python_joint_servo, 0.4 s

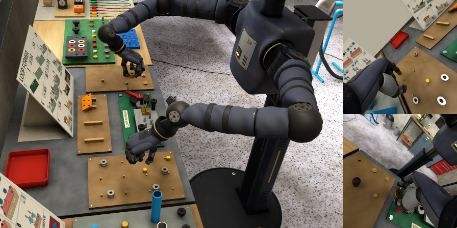R joints 88 32 -99 71 115 -108 -139, 507 -218 84, 0 0 -100, -100 0 0, 19, tips 15 27 124, 24 61 125, 5 61 125, -9 40 58, -21 40 53. L joints 108 69 -120 107 71 -44 36, 555 333 111, -1 0 -100, -98 19 1, 19, tips 15 -23 124, 15 -71 126, 6 -44 74, -10 -41 66, -22 -39 60. Torso joints 708. Base. Camera 685 1108 890, -21 -77 -60, -97 21 8
right.servo_j([1.532, 0.551, -1.727, 1.235, 2.010, -1.889, -2.426])
right.gripper.move(0.019)
right.move_thumb(0.015, 0.027, 0.124)
right.move_index(0.024, 0.061, 0.125)
right.move_middle(0.005, 0.061, 0.125)
right.move_ring(-0.009, 0.040, 0.058)
right.move_little(-0.021, 0.040, 0.053)
left.servo_j([1.890, 1.206, -2.092, 1.867, 1.241, -0.770, 0.632])
left.gripper.move(0.019)
left.move_thumb(0.015, -0.023, 0.124)
left.move_index(0.015, -0.071, 0.126)
left.move_middle(0.006, -0.044, 0.074)
left.move_ring(-0.010, -0.041, 0.066)
left.move_little(-0.022, -0.039, 0.060)
torso.move(0.708)
base.move(0.000, 0.000, 0.000)

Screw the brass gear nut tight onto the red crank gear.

right.servo_j([1.575, 0.351, -1.817, 1.291, 1.985, -1.886, -2.572])
right.gripper.move(0.004)
right.move_thumb(0.018, 0.047, 0.118)
right.move_index(0.022, 0.051, 0.121)
right.move_middle(0.005, 0.052, 0.121)
right.move_ring(-0.010, 0.041, 0.056)
right.move_little(-0.021, 0.041, 0.051)
left.servo_j([1.870, 1.209, -2.072, 1.868, 1.233, -0.774, 0.634])
left.move_index(0.015, -0.071, 0.125)
left.move_ring(-0.010, -0.040, 0.066)
left.move_little(-0.021, -0.039, 0.060)
torso.move(0.710)
